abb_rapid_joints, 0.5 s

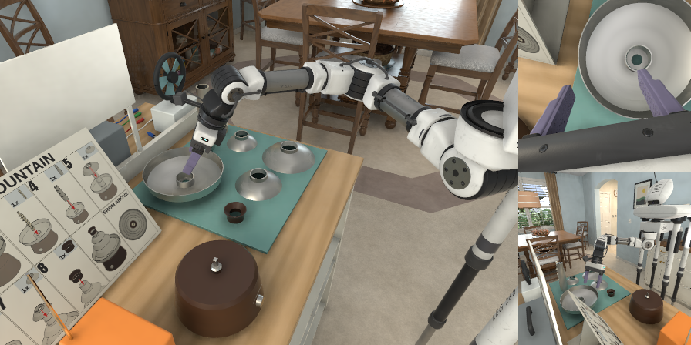R joints 42 94 -82 100 -99 73 31, 841 117 146, 42 22 -88, 48 -88 1, 78. Torso joints 643. Base. Camera 351 648 654, 38 -69 -62, -87 -49 0
MoveAbsJ [42.3,94.2,-82.1,99.8,-99.2,72.9,30.8], vmax, fine, tool0;
g_MoveTo 78.0;
Set_torso [643.4];
Set_base [0.0,0.0,0.0];

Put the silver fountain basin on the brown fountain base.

MoveAbsJ [39.4,92.4,-87.9,93.4,-111.6,70.9,50.8], vmax, fine, tool0;
Set_base [-0.1,0.0,0.0];
